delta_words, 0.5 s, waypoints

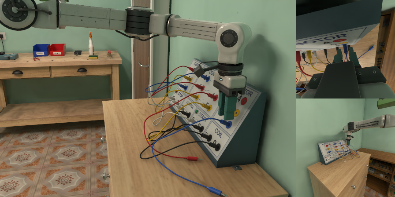R 235 293 702, 3 100 1, 20 0 -98, 24. Base. Camera 451, 0 33 94, 100 -1 0

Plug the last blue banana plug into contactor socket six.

R left 57 up 19 near 54 tipaway 1 cw 11 tipright 11 close 4 B500500500
